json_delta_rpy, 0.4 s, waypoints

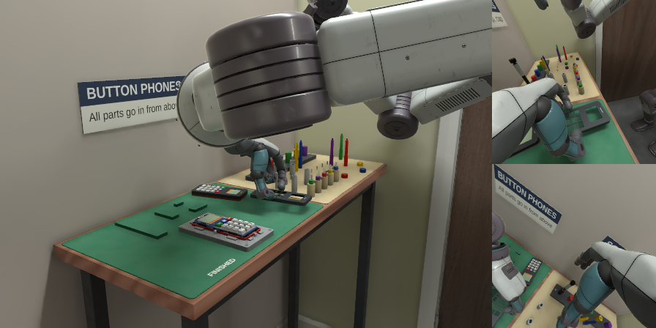R 712 -83 1058, 0 0 -100, 100 0 0, 119, tips 21 -14 152, 30 130 154, 6 130 155. L 645 61 831, -34 0 -94, -5 100 2, 31, tips 24 -23 137, 25 -93 137, 9 -56 78. Camera 254 901 1146, 47 -84 -25, -87 -49 -1

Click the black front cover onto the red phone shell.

{"right": {"position": {"x": -0.6, "y": 0.8, "z": 0.5}, "rotation": {"roll": -0.1, "pitch": 0.0, "yaw": 0.0}}, "left": {"position": {"x": 1.9, "y": 37.0, "z": 13.7}, "rotation": {"roll": -0.3, "pitch": -0.2, "yaw": 32.9}, "grip": 0.14, "thumb": {"thumb_x": 0.3, "thumb_y": -10.9, "thumb_z": -3.0}, "index": {"index_x": 0.4, "index_y": 10.1, "index_z": -2.4}, "middle": {"middle_x": 0.0, "middle_y": 0.4, "middle_z": 0.7}}}
